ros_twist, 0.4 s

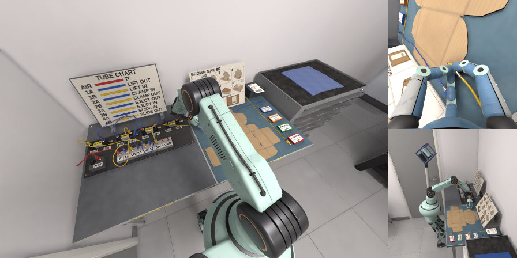R 540 -95 17, -11 -74 -67, 9 66 -74, 1, tips 0 -5 140, 10 2 143, -10 2 143. Base. Head -20 53. Camera 38 184 709, 56 -21 -80, -34 -94 0

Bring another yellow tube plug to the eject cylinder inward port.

twist: {linear: {x: 0.001, y: -0.001, z: 0.013}, angular: {x: 0.00, y: 0.00, z: 0.00}}
gripper: {position: 0.005}
thumb: {thumb_x: 0.000, thumb_y: -0.016, thumb_z: 0.012}
index: {index_x: 0.017, index_y: 0.008, index_z: 0.020}
middle: {middle_x: -0.017, middle_y: 0.010, middle_z: 0.020}
cmd_vel: {linear: {x: 0.000, y: 0.000}, angular: {z: 0.000}}
head: {pan: 0.00, tilt: 0.00}
